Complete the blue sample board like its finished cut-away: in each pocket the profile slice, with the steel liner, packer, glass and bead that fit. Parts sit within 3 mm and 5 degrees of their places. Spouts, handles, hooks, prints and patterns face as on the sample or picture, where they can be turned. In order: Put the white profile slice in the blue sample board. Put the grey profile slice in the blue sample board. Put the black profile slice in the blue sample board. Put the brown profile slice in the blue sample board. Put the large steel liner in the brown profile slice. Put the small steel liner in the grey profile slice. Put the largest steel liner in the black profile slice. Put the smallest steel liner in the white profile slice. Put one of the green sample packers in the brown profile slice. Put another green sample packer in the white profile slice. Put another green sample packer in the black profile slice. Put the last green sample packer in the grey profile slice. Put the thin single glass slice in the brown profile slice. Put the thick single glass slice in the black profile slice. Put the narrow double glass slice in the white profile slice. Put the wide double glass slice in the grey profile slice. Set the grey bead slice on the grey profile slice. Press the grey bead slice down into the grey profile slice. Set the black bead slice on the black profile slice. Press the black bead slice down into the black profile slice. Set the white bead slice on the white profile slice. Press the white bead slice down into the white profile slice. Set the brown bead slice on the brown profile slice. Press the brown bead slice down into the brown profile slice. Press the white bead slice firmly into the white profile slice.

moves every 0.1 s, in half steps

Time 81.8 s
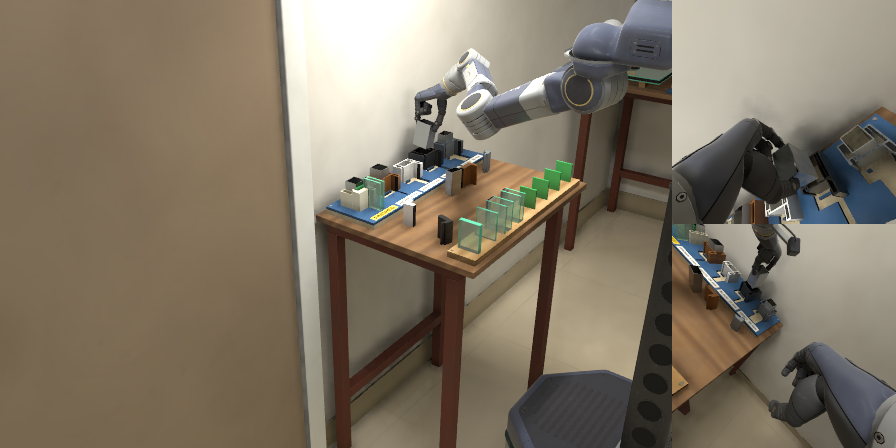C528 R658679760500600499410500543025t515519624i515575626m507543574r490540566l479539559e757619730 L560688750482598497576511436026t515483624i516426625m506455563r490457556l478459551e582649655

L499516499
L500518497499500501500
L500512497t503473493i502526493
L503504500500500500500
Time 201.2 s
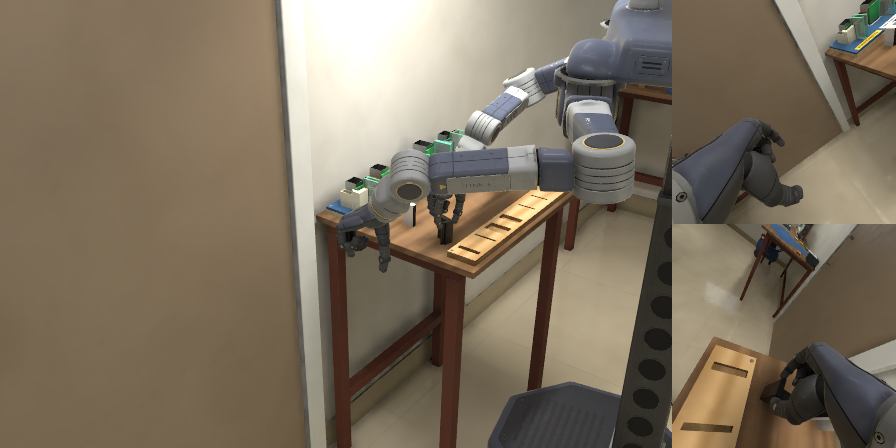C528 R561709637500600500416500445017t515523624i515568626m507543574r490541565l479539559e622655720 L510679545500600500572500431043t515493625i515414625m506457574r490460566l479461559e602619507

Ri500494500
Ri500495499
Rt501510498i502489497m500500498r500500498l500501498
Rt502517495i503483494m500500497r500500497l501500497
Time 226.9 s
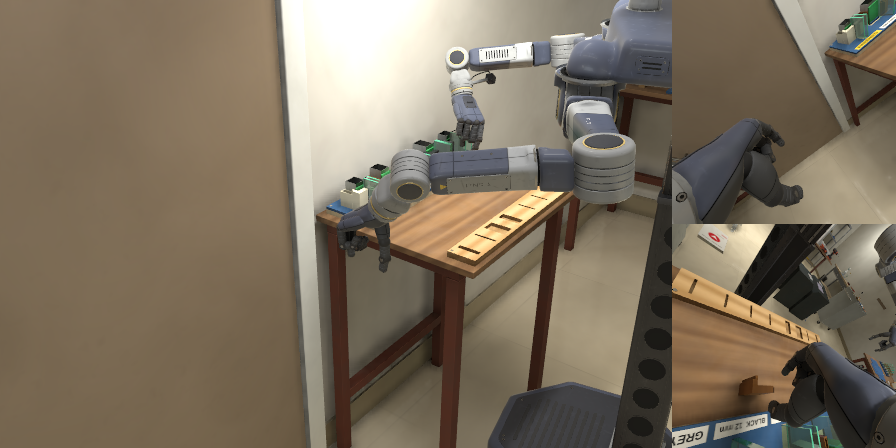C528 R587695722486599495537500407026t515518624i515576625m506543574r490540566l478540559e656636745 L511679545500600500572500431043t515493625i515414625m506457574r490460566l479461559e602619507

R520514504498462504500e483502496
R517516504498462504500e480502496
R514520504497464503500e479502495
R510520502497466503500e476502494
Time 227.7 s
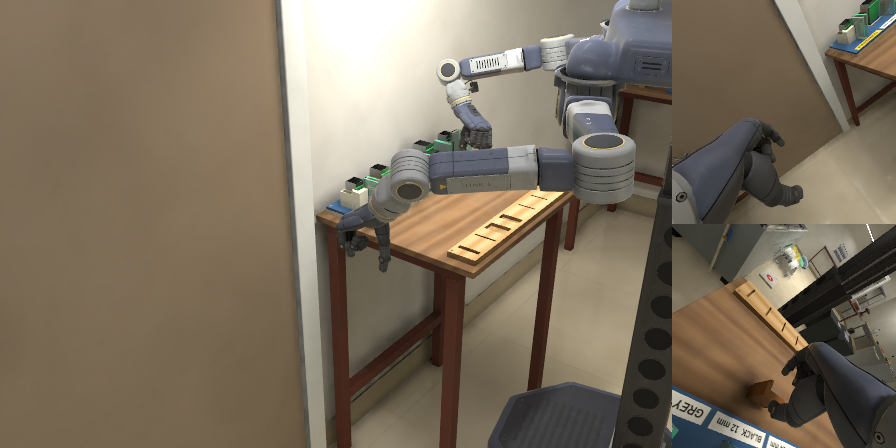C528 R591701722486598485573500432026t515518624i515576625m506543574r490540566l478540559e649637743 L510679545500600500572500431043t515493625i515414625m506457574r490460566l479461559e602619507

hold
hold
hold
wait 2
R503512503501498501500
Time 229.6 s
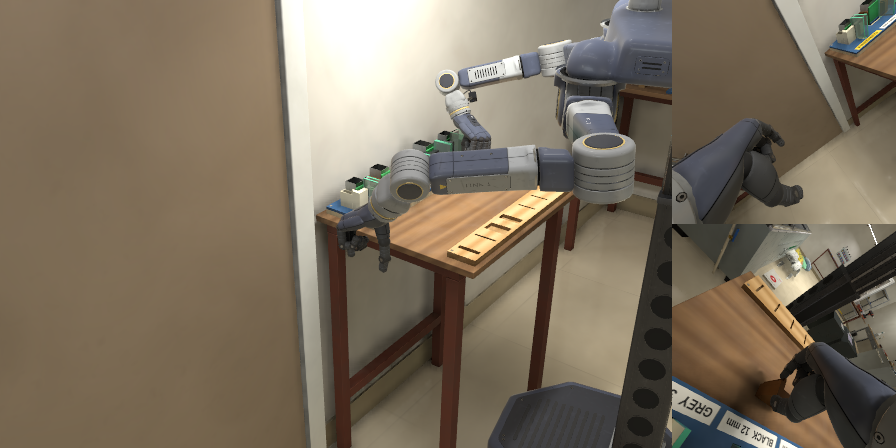C528 R591709723486598485574500433013t515527624i515567625m507544573r490540565l479540558e648641742 L510679545500600500572500431043t515493625i515414625m506457574r490460566l479461559e602619507

R501480499499518501500t501518495i502482495m500500497r500500497e517492507
R501468499497526503500m500500497r500500497l500500498e528490510
R500460500498534504500m500500497r500500497l500500498e536494510
R497458497497536505500m500500497r500500497l500500498e541494509
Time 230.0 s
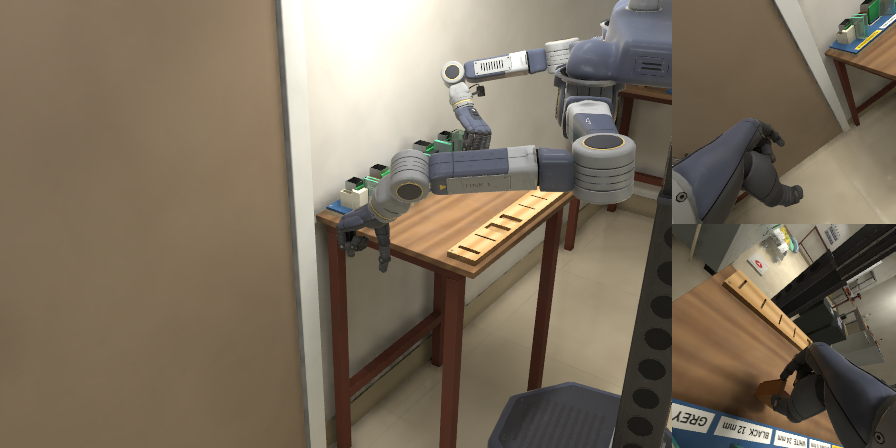C528 R590703723482597487561501421013t515527624i515567625m507544569r490540561l479540555e654639744 L510679545500600500572500431043t515493625i515414625m506457574r490460566l479461559e602619507

R495460494496536504500
R491460492497538503500m500500497r500501497l500501498
R488462492498538504500
R485464492497536505500m500500497r500501498l500501498
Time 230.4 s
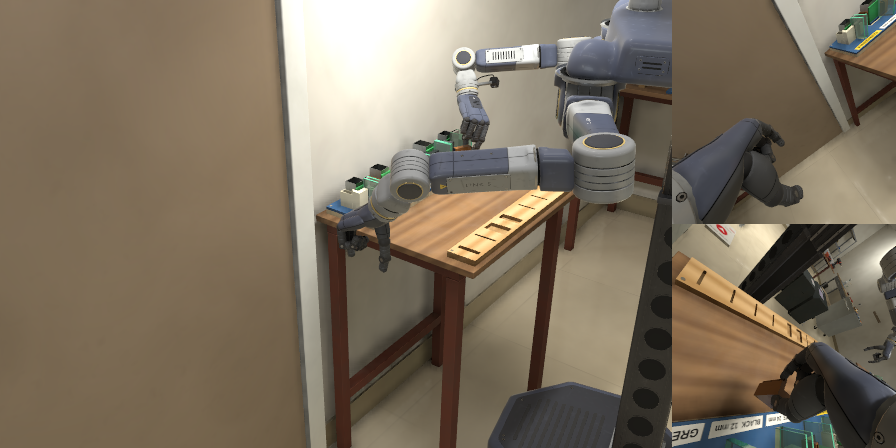C528 R587694721476597491536500407013t515527624i515567625m507544566r490541558l479540553e662639745 L510679545500600500572500431043t515493625i515414625m506457574r490460566l479461559e602619507

R482464489497536505500
R481466488500536506500m500501498r499501499l500501498e524494503
R480468486500536506500e524492503
R477470486500538506500e520496501
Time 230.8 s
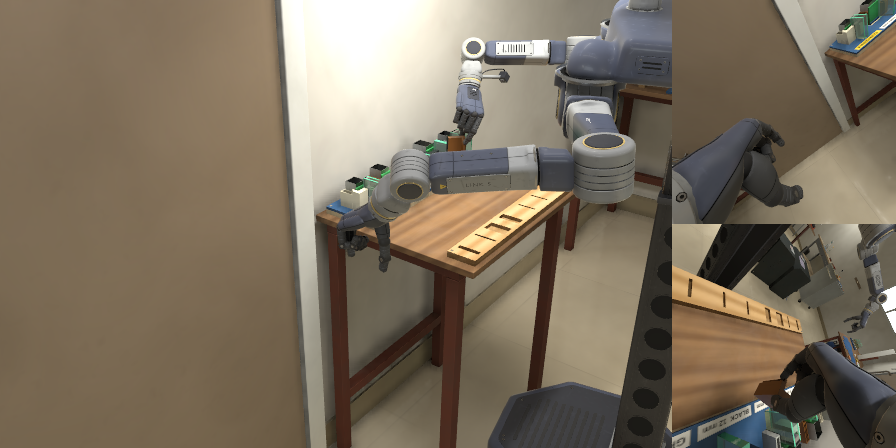C528 R583687719470596497510500400013t515527624i515567625m507544563r490541557l478541551e667638745 L511679545500600500572500431043t515493625i515414625m506457574r490460566l479461559e602619507

R475472484500538506500r500501499e517496501
R473474484500536506500
R473476484500536506500
R471478483500536506500
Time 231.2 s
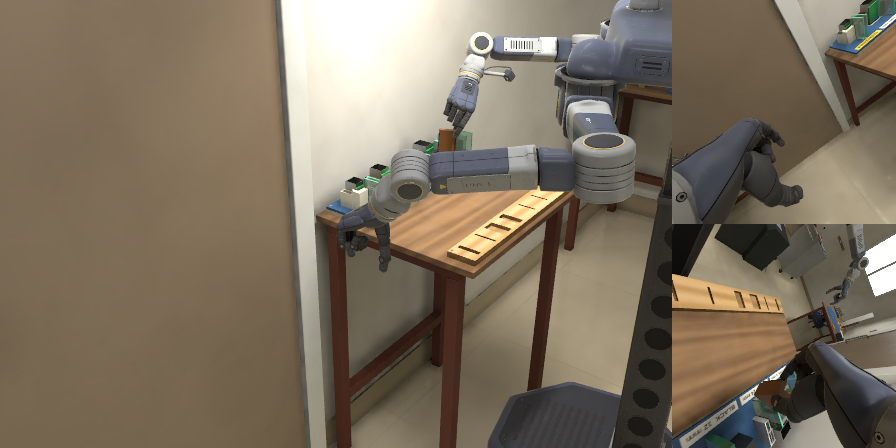C528 R576681716468594506482500402013t515527624i515567625m507545563r490542556l478542551e670637745 L510679545500600500572500431043t515493625i515414625m506457574r490460566l479461559e602619507

R470480481501536504500
R468482483501536504500e494480505
R468484483503538506500e488476505
R467484481503538506500e483474505
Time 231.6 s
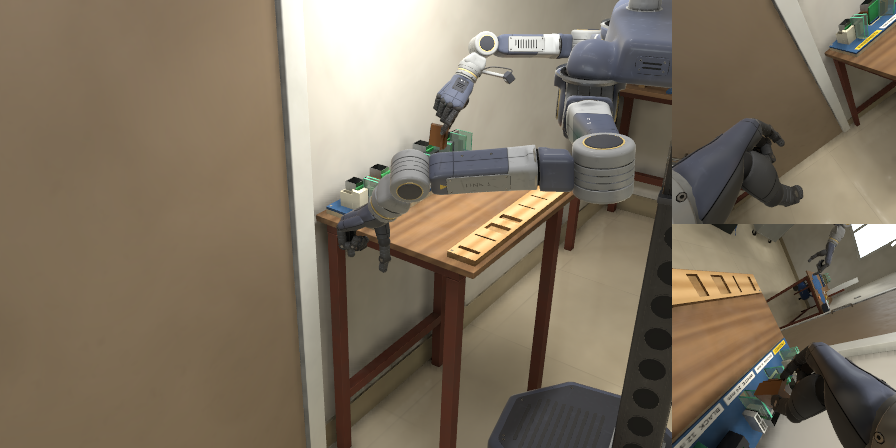C528 R569677713468593516455500411013t515527624i515567625m507545563r490542556l478542551e669634746 L510679545500600500572500431043t515493625i515414625m506457574r490460566l479461559e602619507

R466486480501536504500e476468506
R467488481501536504500
R467490481504538504500
R466490480504538504500
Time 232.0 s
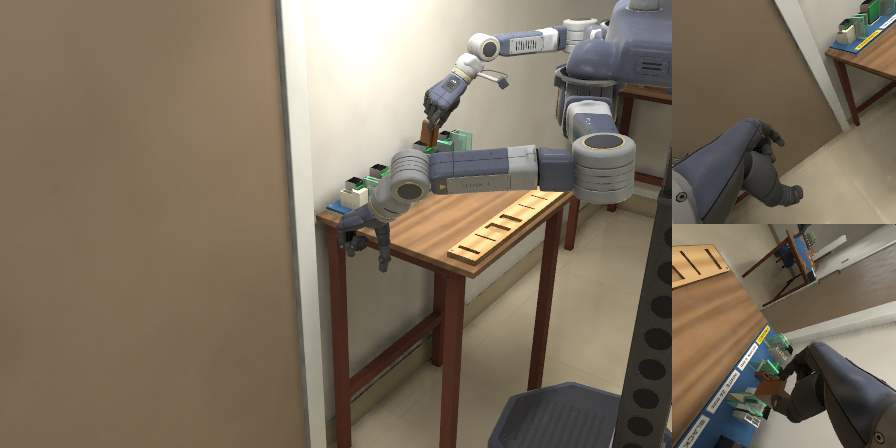C528 R561675709471592527433501426013t515527624i515567625m507545563r490542556l478542551e662626747 L510679545500600500572500431043t515493625i515414625m506457574r490460566l479461559e602619507

R463492480503538503500
R464494481503538503500
R464496481504538504500
R464496481504536504500
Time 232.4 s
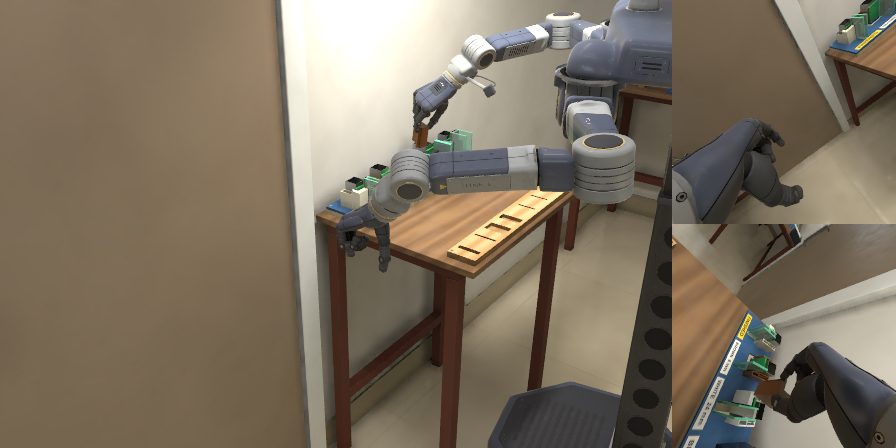C528 R553674705478590537415501448013t515527624i515567625m507545563r490542556l478542551e649623745 L510679545500600500572500431043t515493625i515414625m506457574r490460566l479461559e602619507

R463496482503538503500
R463498482503538503500
R461502481505538503500
R463502480505536503500e424496460
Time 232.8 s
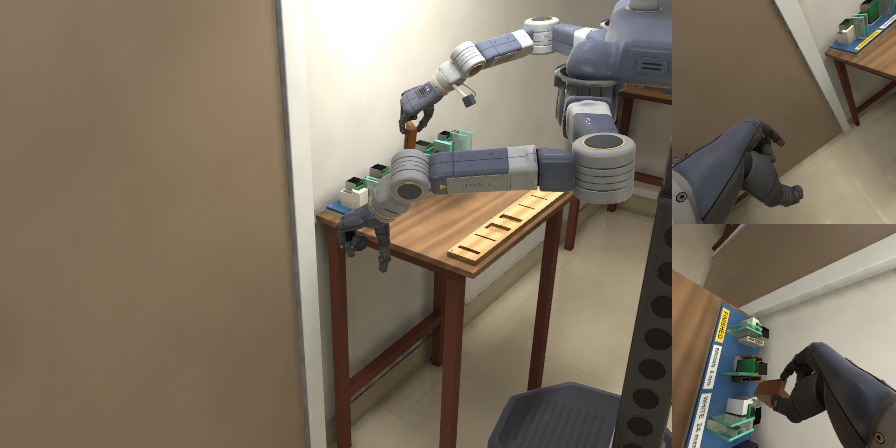C528 R544674701488589544404500473013t515527624i515567625m507545563r490542556l478542551e633625739 L510679545500600500572500431043t515493625i515414625m506457574r490460566l479461559e602619507

R464504481504536502500
R464506484504538502500
R464508484506538500500
R466510483506536500500
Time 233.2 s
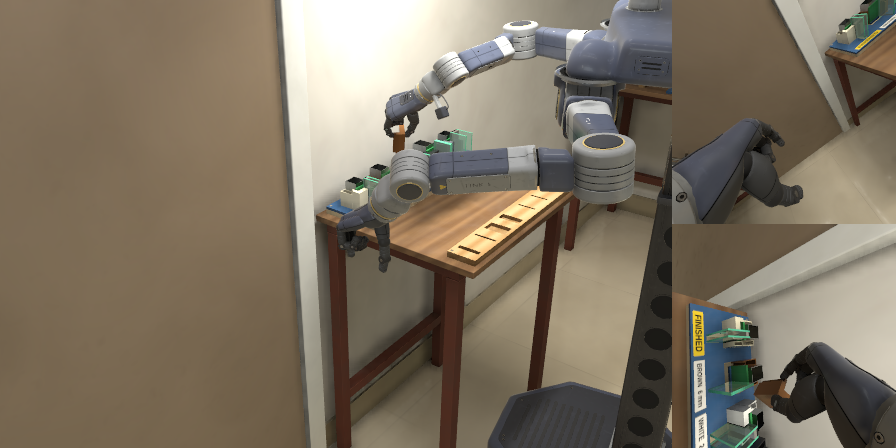C528 R536675697501587549400500501013t515527624i515567625m507545563r490542556l478542551e618625729 L510679545500600500572500431043t515493625i515414625m506457574r490460566l479461559e602619507

R466512483506536500500
R467516484504536499500e443506430
R467518484504536499500e446504425
R467522487506536500500e449506419
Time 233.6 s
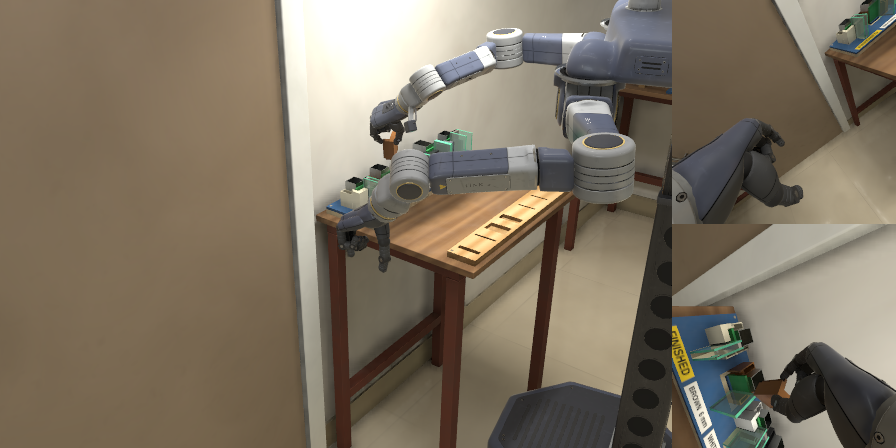C528 R528679694515586549404501529013t515527624i515567625m507545563r490542556l478542551e605626714 L510679545500600500572500431043t515493625i515414625m506457574r490460566l479461559e602619507

R471524488506536500500
R475528490504536499500
R481530493504536499500
R489528497503530500500
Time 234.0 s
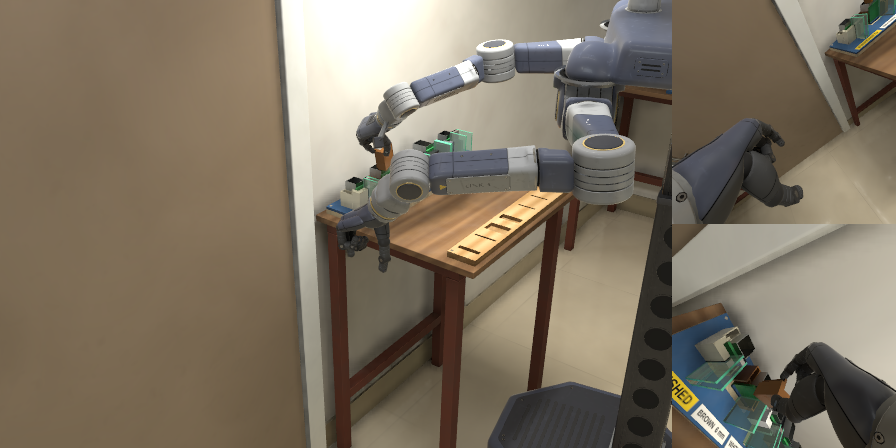C528 R523685691530584546416500554013t515527624i515567625m507545563r490542556l478542551e597629695 L510679545500600500572500431043t515493625i515414625m506457574r490460566l479461559e602619507

R494524500503522500500
R500516503501514499500
R503508503500508500500
hold
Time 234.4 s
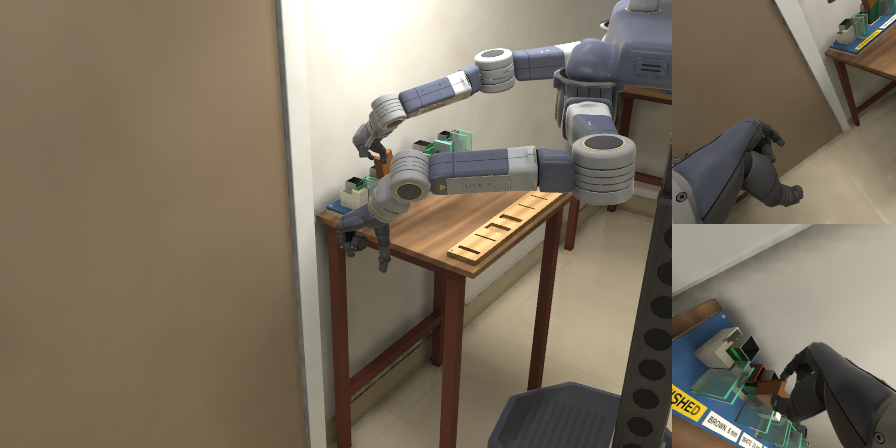C528 R522689691536583543423500564013t515527624i515567625m507545563r490542556l478542551e595632686 L510679545500600500572500431043t515493625i515414625m506457574r490460566l479461559e602619507

R503500500
R503498500
hold
hold
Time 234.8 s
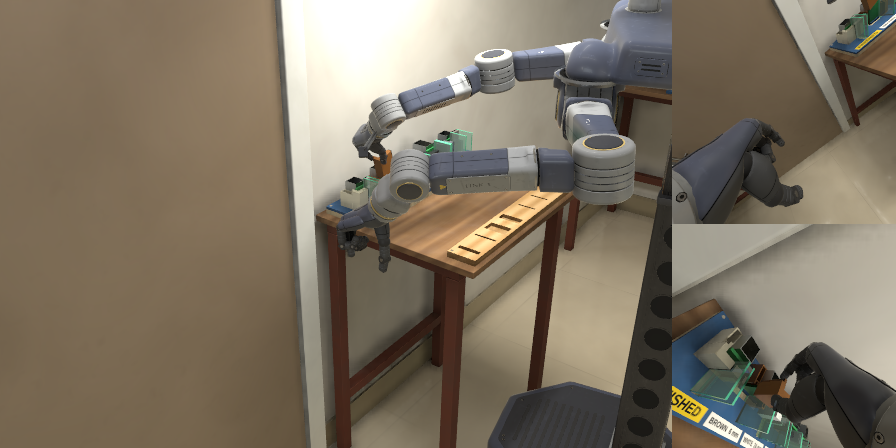C528 R522689691535583543423500564013t515527624i515567625m507545563r490542556l478542551e595632685 L510679545500600500572500431043t515493625i515414625m506457574r490460566l479461559e602619507

hold
R504512502507500493500
R504526504512500486500
R505526503509500489500
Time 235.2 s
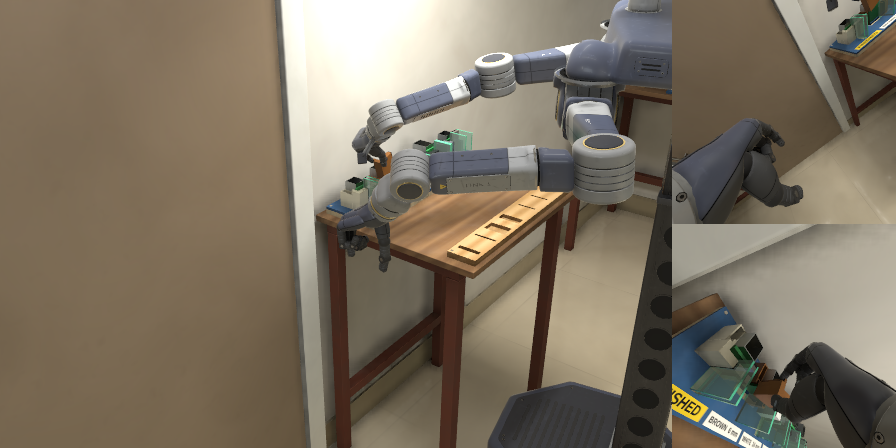C528 R522692691540579546423501564013t515527624i515567625m507545563r490542556l478542551e594633679 L510679545500600500572500431043t515493625i515414625m506457574r490460566l479461559e602619507

R505518503504500496500
R505510503
R505504503
R504502502
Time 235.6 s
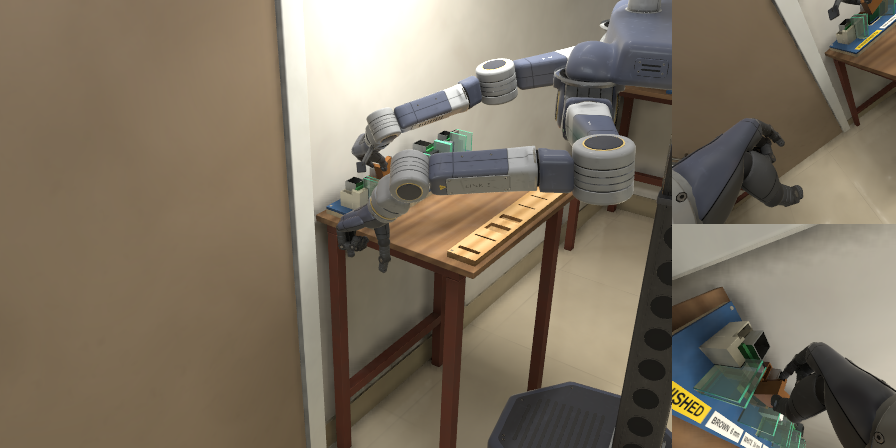C528 R522695692541577548423501564013t515527624i515567625m507545563r490542556l478542551e594635675 L510679545500600500572500431043t515493625i515414625m506457574r490460566l479461559e602619507

R503500497
R503500495
R503500497499500501500
R507498505491500508500
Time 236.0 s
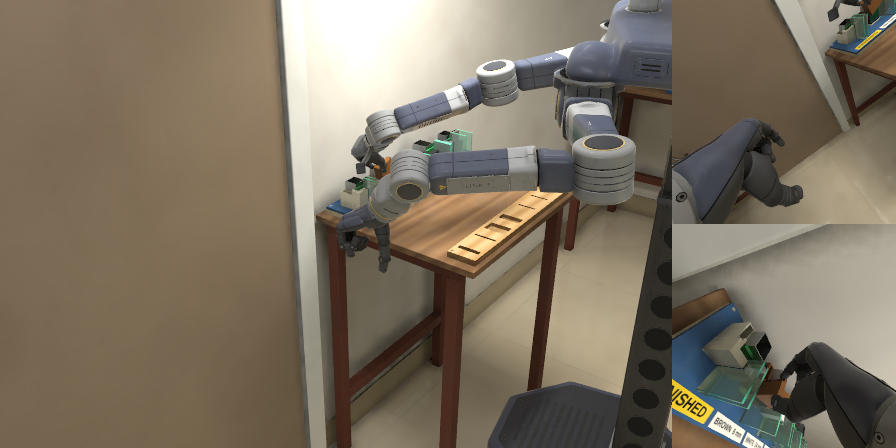C528 R522696691541578548423501564013t515527624i515567625m507545563r490542556l478542551e594635674 L510679545500600500572500431043t515493625i515414625m506457574r490460566l479461559e602619507

R511494512484500515500
R516492518481500517500
R516492518476500519500e522490593
R519494518473500521500
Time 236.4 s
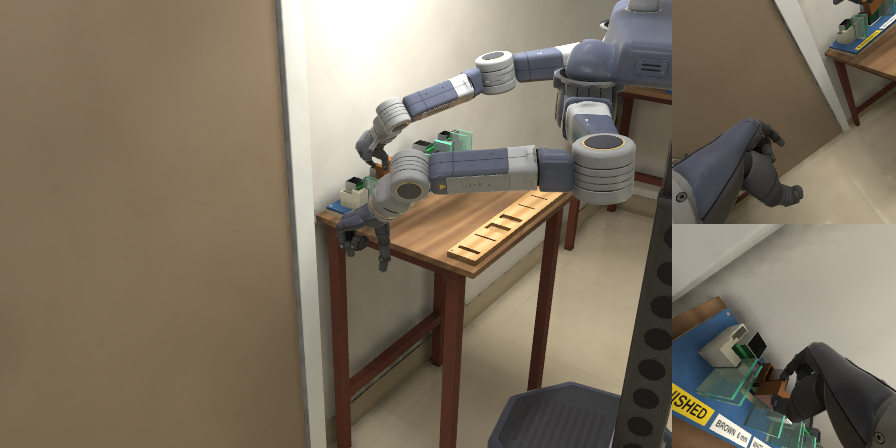C528 R523695693531588536423501563013t515527624i515567625m507545563r490542556l478542551e597634694 L510679545500600500572500431043t515493625i515414625m506457574r490460566l479461559e602619507

R517498519473500521500
R515504516478500517500
R509510510
R504514504497500503500
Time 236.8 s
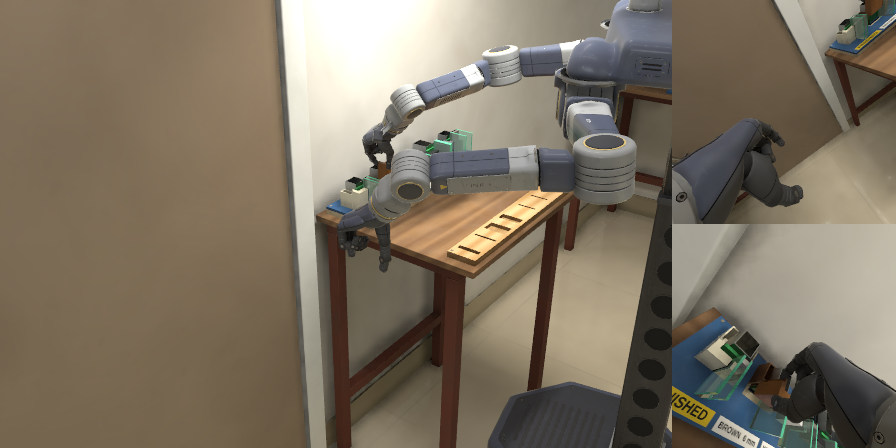C528 R525695696519595523423500563013t514527624i515567625m507545563r490542556l478542551e604635708 L511679545500600500572500431043t515493625i515414625m506457574r490460566l479461559e602619507

hold
hold
R503508503
hold
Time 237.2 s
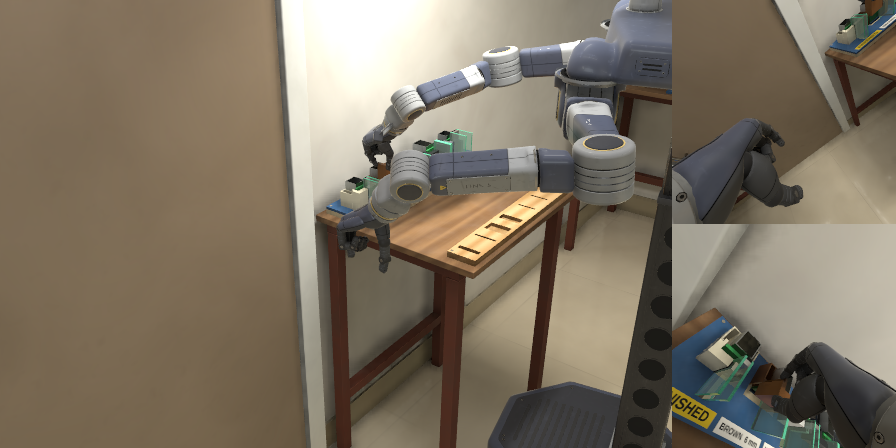C528 R525696696518596523423500563013t514527624i515567625m507545563r490542556l478542551e604636709 L510679545500600500572500431043t515493625i515414625m506457574r490460566l479461559e602619507

R503506503t501510498i502490498
R503502503t500501500i500499500
R501500501t500499500i500501500
Rt500498500i500503500
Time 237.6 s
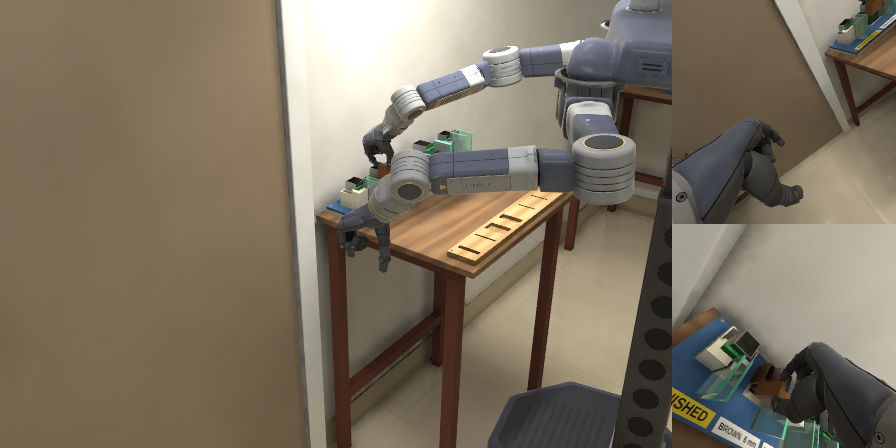C528 R525696696519596523423500563016t514525624i515568625m507545563r490542556l478542551e604636709 L510679545500600500572500431043t515493625i515414625m506457574r490460566l479461559e602619507

Rt500497500i500504500
Rt501495500i500505500m500499502r500499502l500499501
R504498499500500500500m500499506r500499504l500499504
Rl501498506
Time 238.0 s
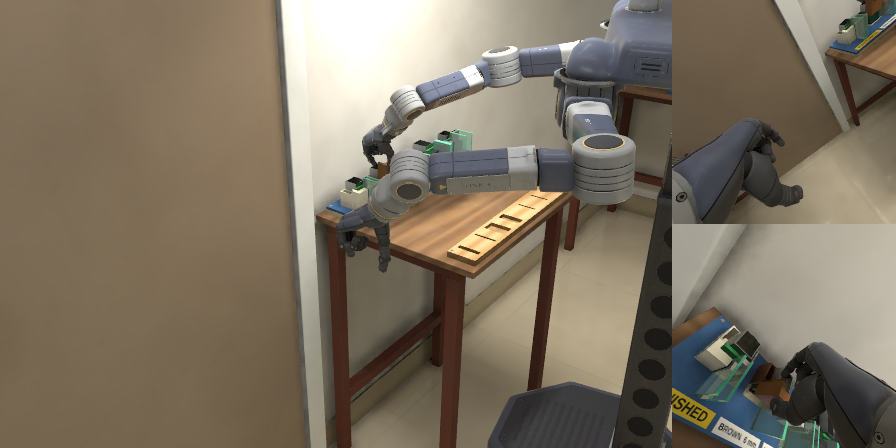C528 R525696696519596523423500563022t514521624i515573625m507544565r490541558l478541552e604636709 L510679545500600500572500431043t515493625i515414625m506457574r490460566l479461559e602619507

R503498500m500500506r500499507
R503486500m500500506r500499505l500500502
R503470500r500499505l500500502
R509470498r500500502
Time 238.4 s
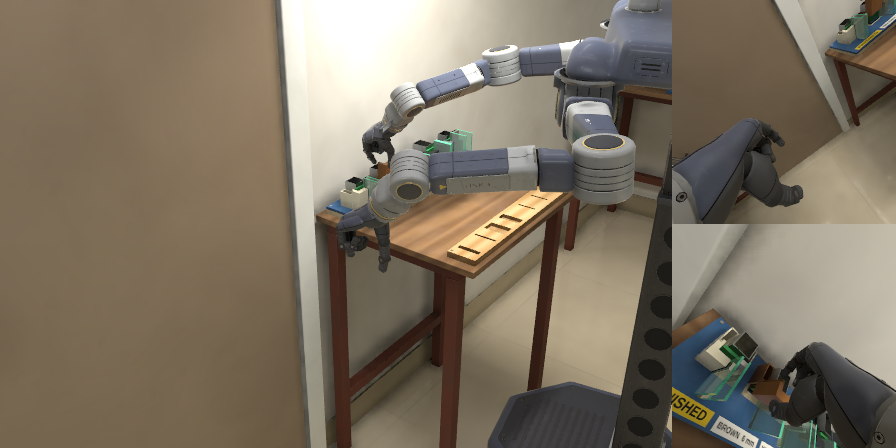C528 R525693696519596523422500563024t515520624i515573625m507543573r490540564l478540557e604635709 L510679545500600500572500431043t515493625i515414625m506457574r490460566l479461559e602619507

R515480492r500500502
R521492487l500500502
R524500484
R518510490
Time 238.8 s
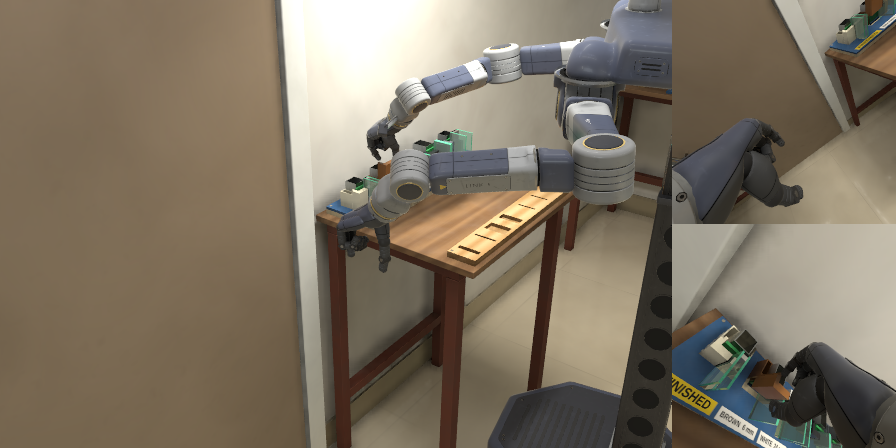C528 R529691693519596523423500563024t515520624i515573625m507543574r490540566l478540559e605634710 L510679545500600500572500431043t515493625i515414625m506457574r490460566l479461559e602619507

R509516498l501499501e499502496
R503532500e498508491
R501554501i501501500
R500570503i501503501
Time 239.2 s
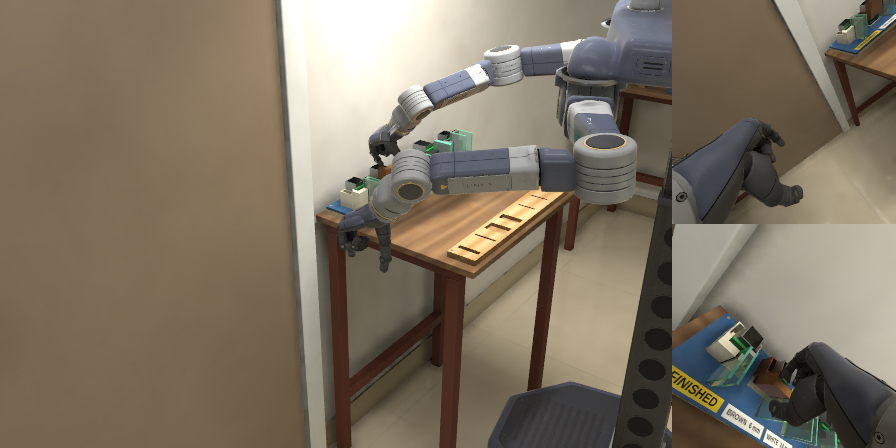C528 R529696692518596523422499563022t515520624i515570624m507543574r490540566l479539560e605636709 L511679545500600500572500431043t515493625i515414625m506457574r490460566l479461559e602619507

R500572506i501505501
R503556506i500507502
R504532502i500507502
Ri501508503
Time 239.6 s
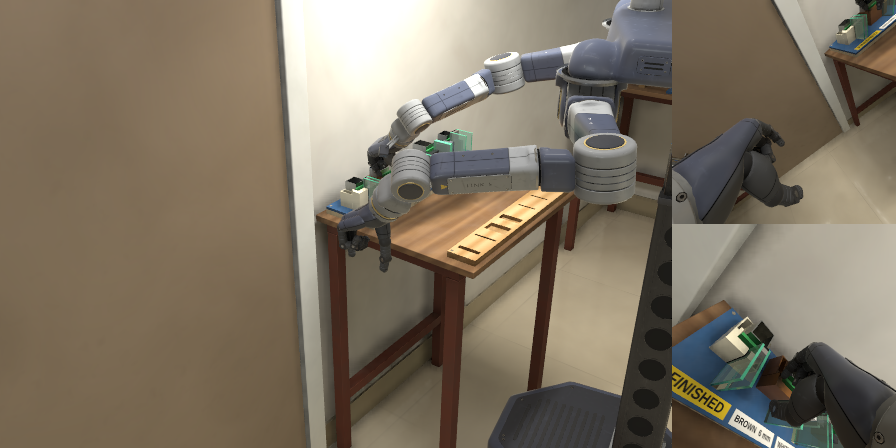C528 R528703693517596524423497563022t515520624i514570624m507543574r490540566l479539560e605640707 L511679545500600500572500431043t515493625i515414625m506457574r490460566l479461559e602619507

R507530502i501508502
Ri502508502
Ri502509502
R505528503
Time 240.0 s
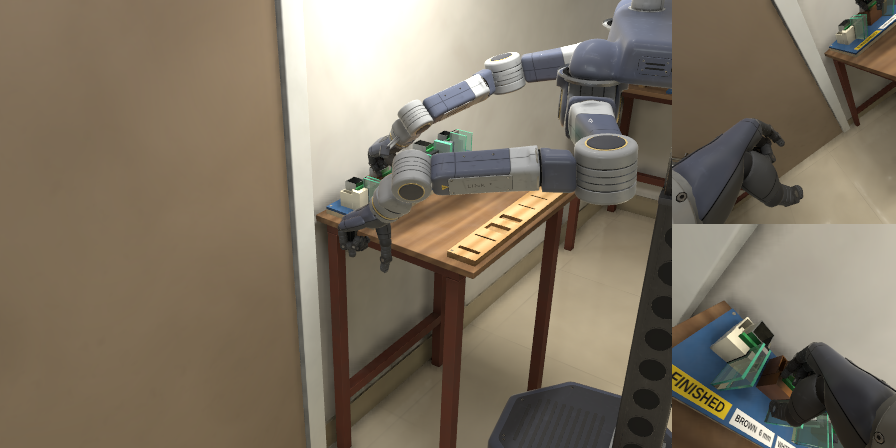C528 R528703693516596525423497563022t515520624i514571625m507543574r490540566l479539560e605640707 L511679545500600500572500431043t515493625i515414625m506457574r490460566l479461559e602619507

R505510503i502510502
R507486505
R516452512495498497500e507472529
R533422519494496500500t501498500i500502500
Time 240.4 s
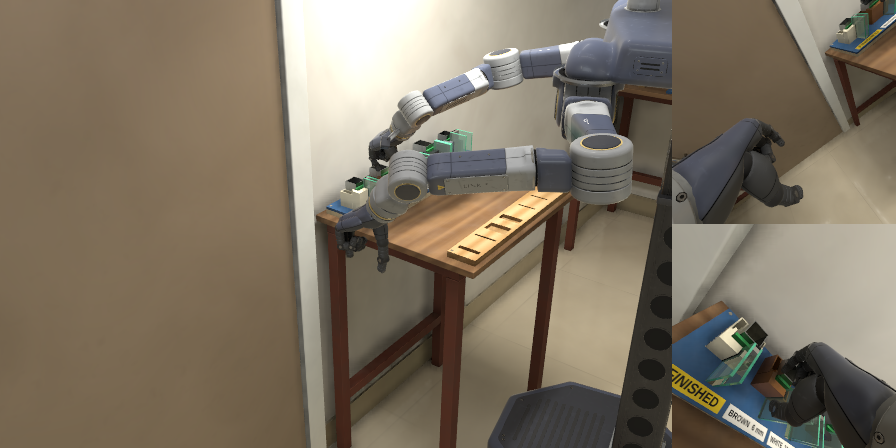C528 R530696694518596522422500563027t515519624i516580627m507543574r490540566l479539560e606638711 L510679545500600500572500431043t515493625i515414625m506457574r490460566l479461559e602619507

R561422526496494501500t500495500i499500499
R580440536496494501500i499499499
R590460543496494501500t500497500i499499499e569488577
R590470546497492503500e575488572
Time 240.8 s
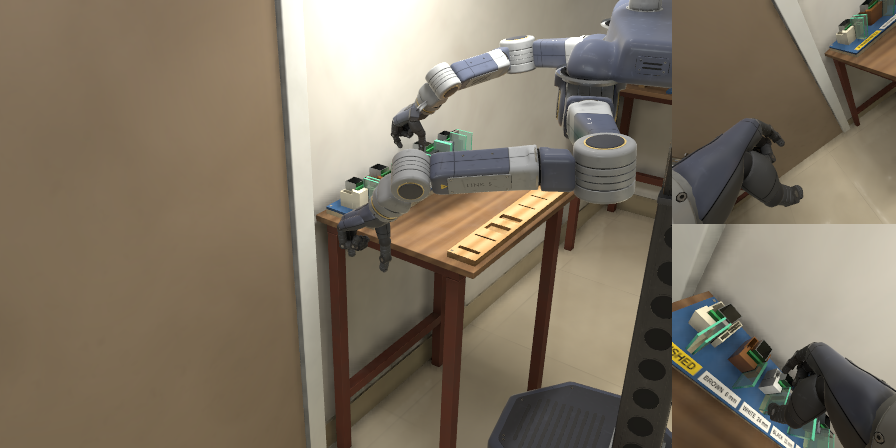C528 R547684702515597521419500558031t515515624i515579626m507543574r490540566l479539560e618633727 L511679545500600500572500431043t515493625i515414625m506457574r490460566l479461559e602619507

R592478546496492501500e588498569
R595484546496494501500e594502560
R597486548496494501500e602502554
R597488548496494501500e609500547
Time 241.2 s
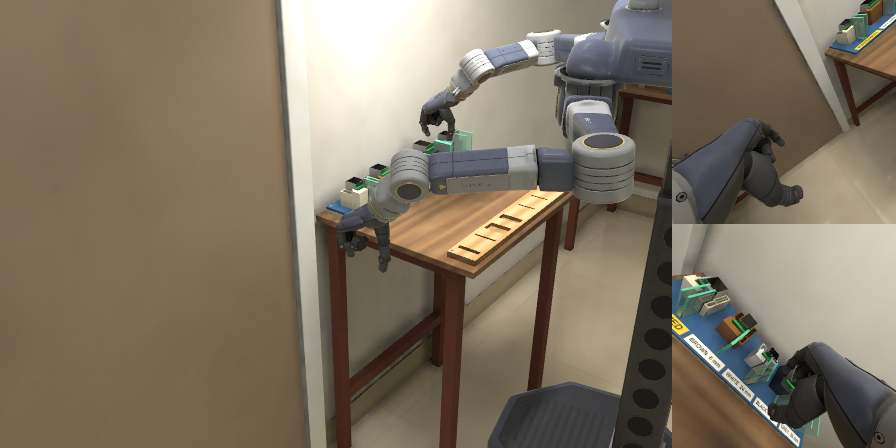C528 R567681712512598518416500554031t515515624i515579625m507543574r490540566l479539560e639633740 L510679545500600500572500431043t515493625i515414625m506457574r490460566l479461559e602619507

R595490546496494501500e618502539
R594492545496492501500e625498528
R583496541496494501500e617498516
R568498533497496500500e597500507
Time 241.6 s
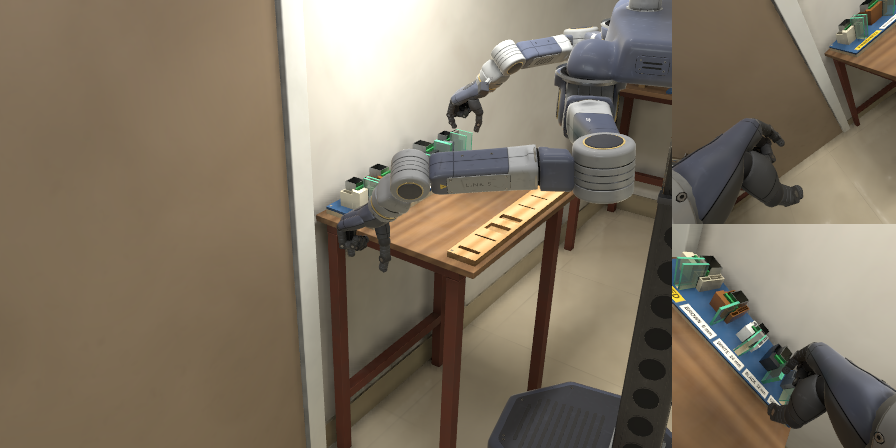C528 R585679721510598516413500550031t515515624i515579625m507543574r490540566l479539560e665633746 L511679545500600500572500431043t515493625i515414625m506457574r490460566l479461559e602619507

R546498521497496500500e567502499
R528498513e543498499
R514500506
R505500503
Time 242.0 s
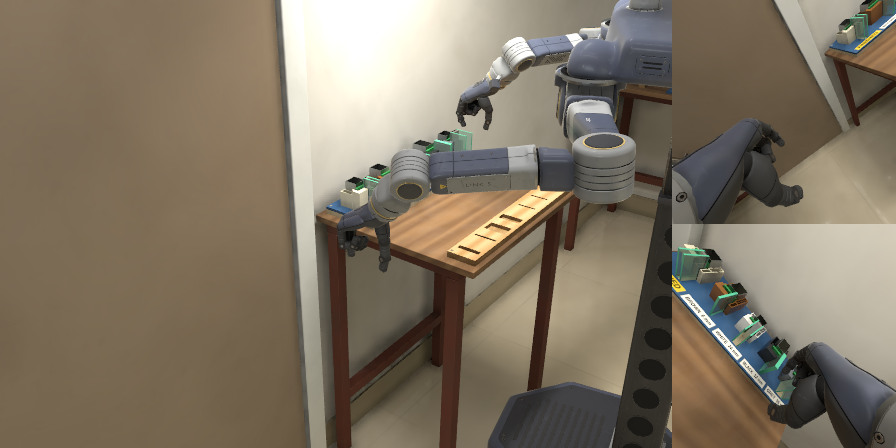C528 R590679723509598515413501548031t515515624i515579625m507543574r490540566l479539560e675633746 L510679545500600500572500431043t515493625i515414625m506457574r490460566l479461559e602619507

hold
hold
R480500496503498503500t500503500i500497500
R455502489507498507500t500511500i500489500
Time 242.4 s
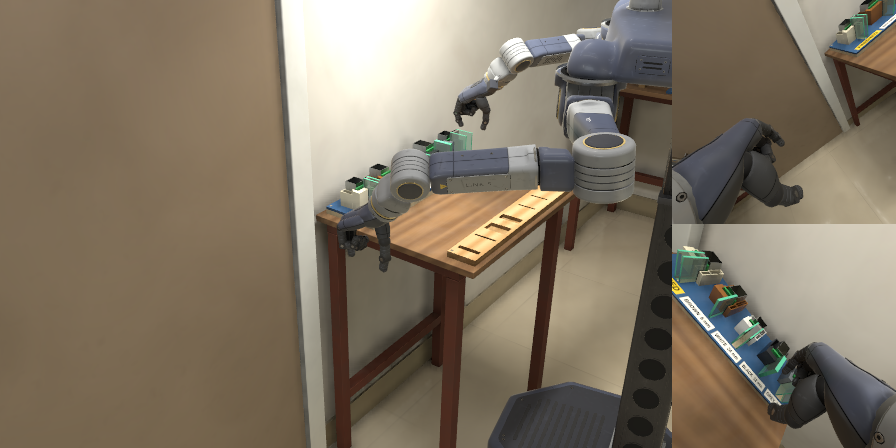C528 R587679723508598517412499548029t515516625i515577625m507543574r490540566l479539560e673633746 L511679545500600500572500431043t515493625i515414625m506457574r490460566l479461559e602619507

R430504482511496509500t500512500i500488500
R412508480512496511500t500512500i500488500e410506495
R405512478511496512500t500501499i500497499e410508489
R406516476512494513500t501507498i501492498m499500499r500500498l500501499e413512481
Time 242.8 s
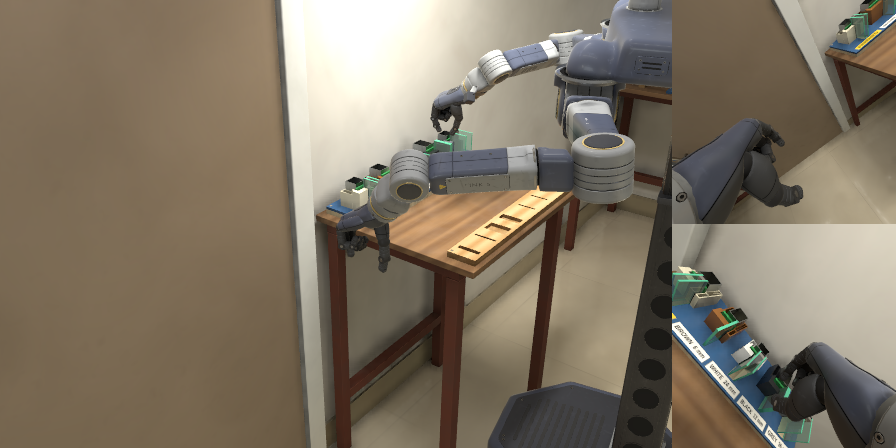C528 R567682719500597525411488545012t515527624i515566625m507543574r490540566l479539560e655634745 L510679545500600500572500431043t515493625i515414625m506457574r490460566l479461559e602619507

R411522478512494513500t500501500i500499500m499500501r500500499l500501500e419514476
R418530480512494513500t501506499i501493499m500500499l500500499
R434536484511496512500t501510497i502489497m500500497r500500497l500500497
R455538489508496509500t500501501i500499501m500500501r500500501l500499500
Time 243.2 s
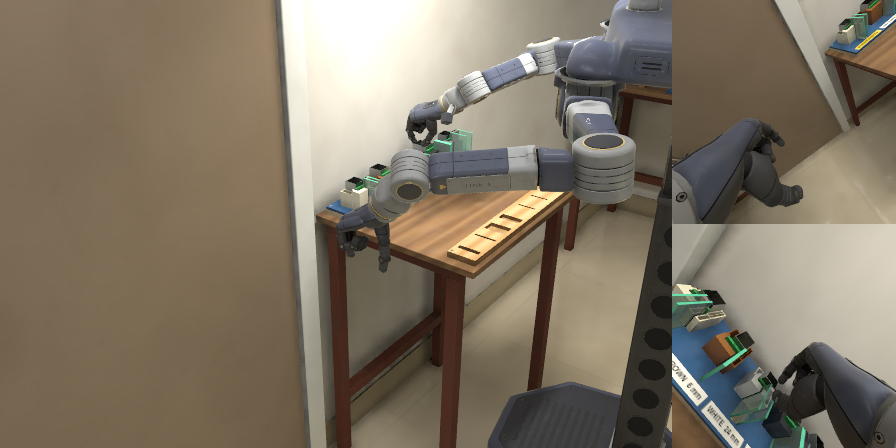C528 R550688715491594533411478540000t516535622i517556623m506543572r490540564l479539558e640639740 L510679545500600500572500431043t515493625i515414625m506457574r490460566l479461559e602619507

R480530496504498507500t499501500i499501500m500500501r500500501l500500501
R496520498503498506500t500505499i500496499m500500499r500501499l501500500
R503510500t499498501i499503501m500500501r500500501l500500501
Rm500500501r500500501
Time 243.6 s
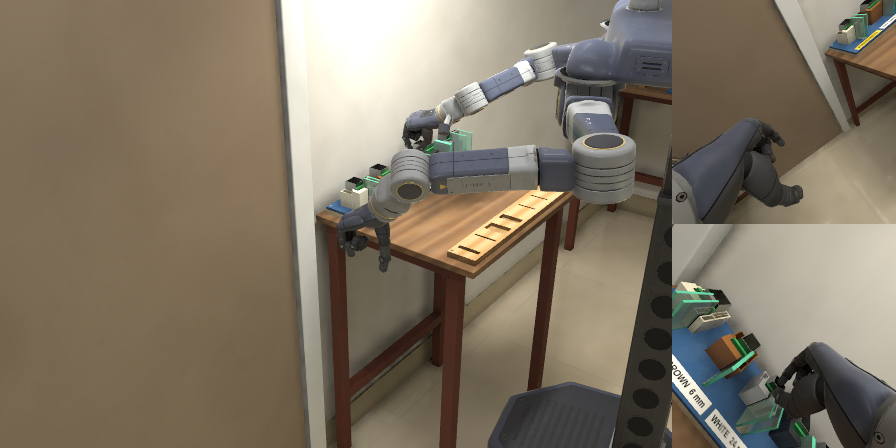C528 R548692714488593534411475538000t515536623i516558624m506543573r490540565l479539559e638642738 L511679545500600500572500431043t515493625i515414625m506457574r490460566l479461559e602619507

Rl500500501
hold
Ri500501500
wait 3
R503520503
